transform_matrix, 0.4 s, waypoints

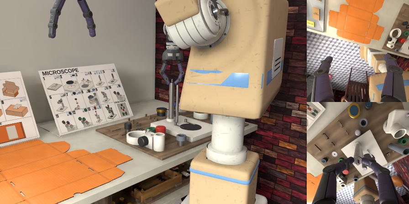R 351 -332 215, 0 0 -100, -82 -57 0, 17, tips 0 -17 145, 0 17 146. L 350 289 439, 0 0 -100, 0 -100 0, 126, tips 0 75 146, 0 -74 147. Base. Camera -214 899 452, 46 -86 -24, -88 -48 1
right matrix: 0.569 -0.822 -0.001 0.351 -0.822 -0.569 -0.002 -0.332 0.001 0.002 -1.000 0.215; gripper: 0.017; thumb: 0.000 -0.017 0.145; index: 0.000 0.017 0.146
left matrix: 1.000 0.000 -0.001 0.350 0.000 -1.000 0.001 0.289 -0.001 -0.001 -1.000 0.439; gripper: 0.126; thumb: 0.000 0.075 0.146; index: 0.000 -0.074 0.147
base: 0.000 0.000 0.000

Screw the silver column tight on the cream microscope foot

right matrix: 0.206 -0.979 0.004 0.351 -0.979 -0.206 -0.004 -0.331 0.005 -0.003 -1.000 0.216; gripper: 0.002; thumb: 0.000 0.012 0.130; index: 0.000 -0.025 0.119
left matrix: 1.000 0.000 -0.002 0.350 0.000 -1.000 0.001 0.289 -0.002 -0.001 -1.000 0.439
